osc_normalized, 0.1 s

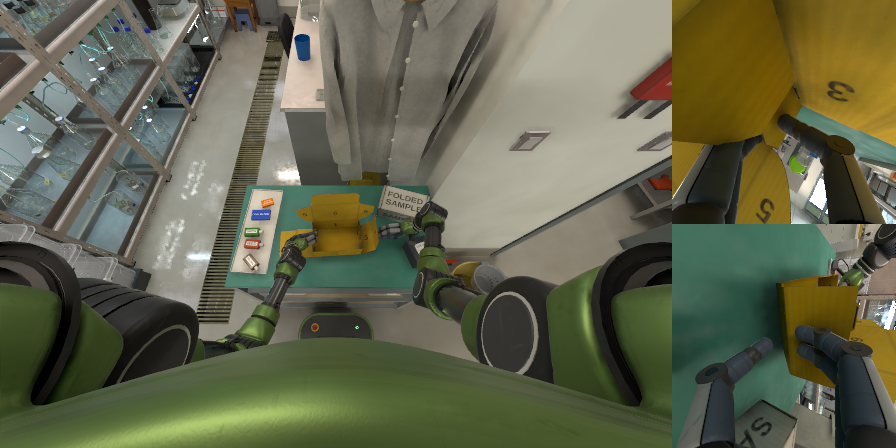R 495 -205 66, -6 86 -51, -3 51 86, 25, tips 0 -21 144, 12 20 146, -12 22 146. L 514 109 42, 70 -48 -53, 26 86 -44, 0, tips 0 2 141, 12 -10 148, -12 -13 147. Base. Head 0 63. Camera 94 -1 967, 45 0 -89, 0 -100 0

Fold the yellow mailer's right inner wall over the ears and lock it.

[-0.020, 0.072, 0.040, 0.000, 0.000, 0.000, 0.52, 0.000, 0.000, 0.000, 0.000, 0.000, 0.000, 0.000, 0.000, 0.000, 0.000, 0.000, 0.000, 0.000, 0.000, 0.000, 1.00, 0.000, 0.000, 0.000, 0.000, 0.000, 0.000, 0.000, 0.000, 0.000, 0.000, 0.000, 0.000, 0.000, 0.000]
